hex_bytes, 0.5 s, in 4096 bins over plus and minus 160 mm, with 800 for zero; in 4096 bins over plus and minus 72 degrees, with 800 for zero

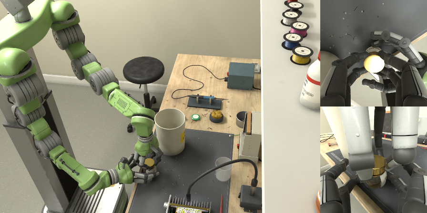R -107 1084 858, 86 22 46, 47 -1 -88, 106, tips 18 -62 147, 18 60 147, -18 33 148, -18 -30 148. L -107 1063 856, 1 100 -2, -78 0 -62, 18, tips 22 16 144, 18 -18 144, -18 -18 143, -18 21 145. Camera 1119, -4 66 75, 100 6 0

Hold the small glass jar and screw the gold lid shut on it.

80080080080080080027D8008008008008008008008258028007E480780C8097BF7FF813813F97800800800800800800800800800800800800
